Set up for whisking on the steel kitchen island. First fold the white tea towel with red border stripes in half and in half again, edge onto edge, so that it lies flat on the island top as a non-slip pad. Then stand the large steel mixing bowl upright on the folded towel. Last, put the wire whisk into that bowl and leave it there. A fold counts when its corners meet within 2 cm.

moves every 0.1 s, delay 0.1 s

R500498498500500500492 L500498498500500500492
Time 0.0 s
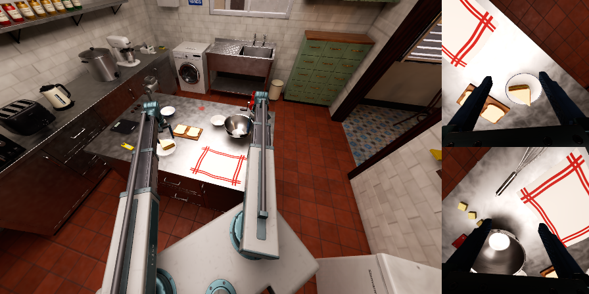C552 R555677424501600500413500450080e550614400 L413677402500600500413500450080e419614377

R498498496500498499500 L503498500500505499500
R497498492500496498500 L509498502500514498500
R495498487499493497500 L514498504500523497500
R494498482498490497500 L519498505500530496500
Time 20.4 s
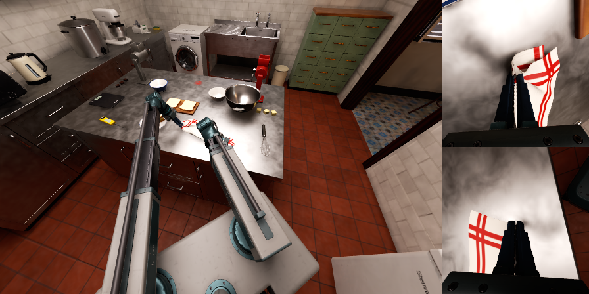C552 R508671376539591513445534424002e493614345 L435671428539591514555465576004e417614395

hold
hold
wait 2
R502495502503500497500 L501495502504499498500
R504491506507500494500 L503491505507499495500
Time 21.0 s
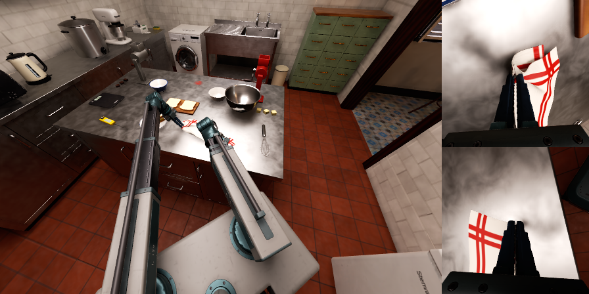C552 R508671376541590514445536424002e493614344 L435671429540590516554463575004e416614394

R506486509511500491500 L506486509511500492500
R507482512514500490500 L508482513514500490500
R509479515515500490500 L508478515515500490500
R510476516515500489500 L509476516515500489500
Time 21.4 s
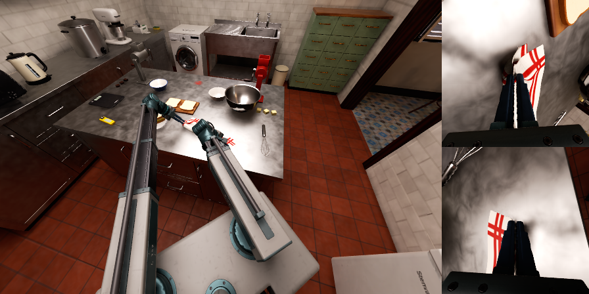C552 R511664382552580530452557433002e490614341 L439664434551580531548443567004e413614390

R511474518515500489500 L511473517515500489500
R512472519515500489500 L513472519515499489500
R516470522515500489500 L516470522515499490500
R520469525515500490500 L519468525514500490500
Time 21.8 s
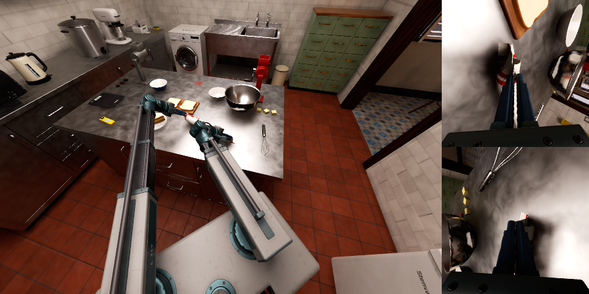C552 R517653391564562546463577448002e488614340 L444653443562562547537423552004e412614389

R526470528513500491500 L525469528513500490500
R530473530511500492500 L531473530512500492500
R533480532509500494500 L534480532509500494500
R534486533506500496500 L534486533505500496500
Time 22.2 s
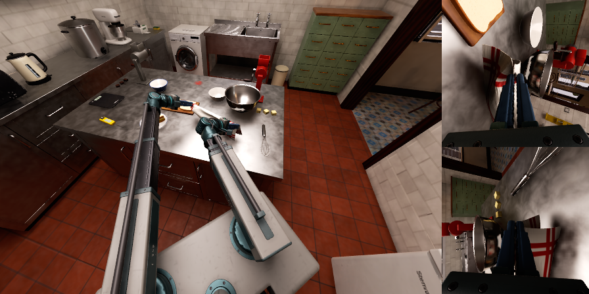C552 R529643404570546555472588462002e494614347 L456643456569546556528412538004e419614396

R534491534503500497500 L533491534503500497500
R532494534 L532494533
R525496528501500499500 L525496528
R516497520 L517497520
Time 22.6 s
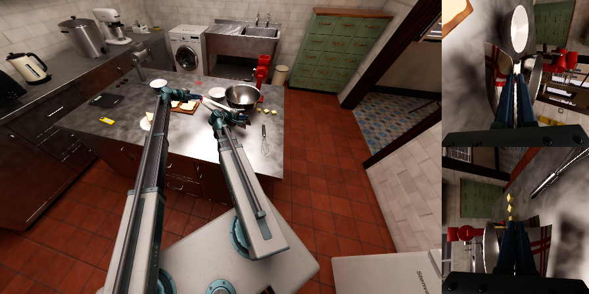C552 R543641419571543556474590464002e503614359 L470641472570543557526410536004e429614410

R508497510 L507497510
L502497502501500500500
hold
hold
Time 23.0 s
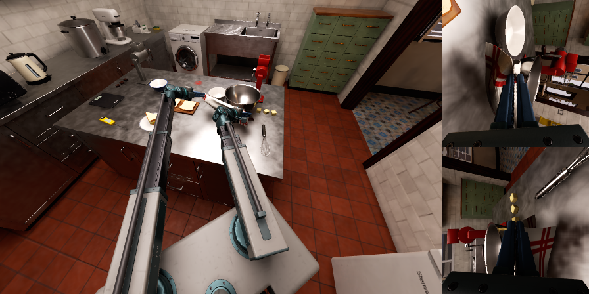C552 R544641421571543556474590464002e505614362 L472641473570543557526410536004e431614412

hold
hold
hold
R499497498
